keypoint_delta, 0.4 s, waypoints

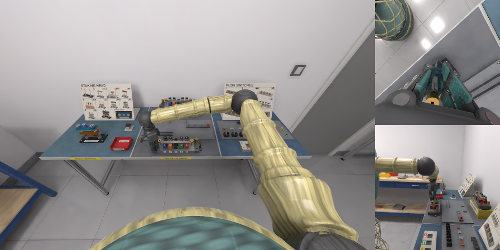R -214 642 509, 0 100 1, -54 -1 84, 13. Head -10 42. Camera 684, 0 67 74, 100 0 0

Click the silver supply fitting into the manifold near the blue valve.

R500515500497500504504500494
